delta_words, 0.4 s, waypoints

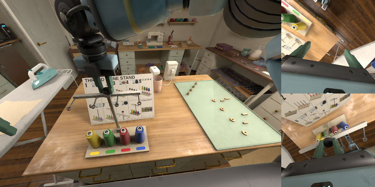R -126 220 266, 1 100 -1, 99 -1 -13, 28. L -415 253 93, 0 100 0, -86 0 -51, 110. Base. Camera 564, 0 67 74, 100 0 0

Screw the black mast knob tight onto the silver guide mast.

R down 2 ccw 1 tipright 1 open 11 L right 0 B500500500
